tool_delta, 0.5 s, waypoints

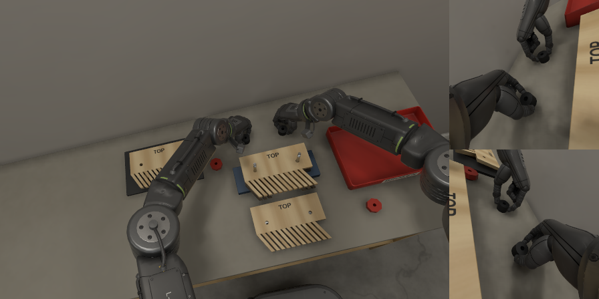R 92 798 442, -8 99 -9, -79 0 61, 12, tips 12 23 104, 13 57 105, 5 37 53, -8 36 47, -18 35 43. L -28 798 417, 11 99 -6, -52 0 -85, 12, tips 13 -22 104, 13 -57 105, 5 -38 53, -9 -36 47, -18 -35 43. Base. Camera 814, -10 90 43, 99 11 0

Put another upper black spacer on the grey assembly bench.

R499500498500500501502t500499500i500501500m500500500r500500500l500500500 L500500499500500500502t500501500i500499500m500500500r500501500l501501501 B500500500
